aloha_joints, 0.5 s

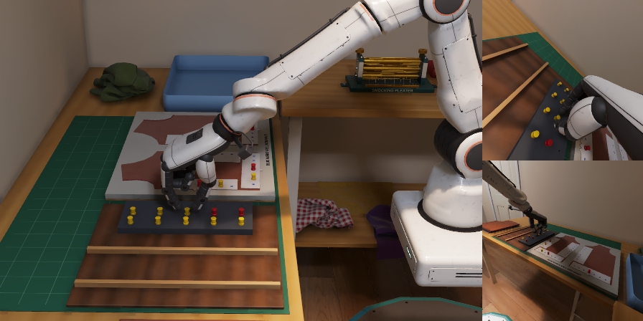R joints -9 14 111 -41 23 31, 680 68 50, 4 -12 -99, 100 0 4, 6, tips 21 47 176, 22 86 178, 9 62 105, -14 57 94, -30 55 84. Torso joints 347. Base. Camera 562 1293 785, 0 -89 -46, -100 0 1
[-0.161, 0.240, 1.942, -0.718, 0.400, 0.539, 0.04, 0.021, 0.047, 0.176, 0.022, 0.086, 0.178, 0.009, 0.062, 0.105, -0.014, 0.057, 0.094, -0.030, 0.055, 0.084, 0.347, 0.000, 0.000, 0.000]

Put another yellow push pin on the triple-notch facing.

[-0.162, 0.248, 1.946, -0.738, 0.390, 0.566, 0.04, 0.021, 0.047, 0.176, 0.022, 0.086, 0.178, 0.009, 0.062, 0.105, -0.014, 0.057, 0.094, -0.030, 0.056, 0.084, 0.347, 0.000, 0.000, 0.000]
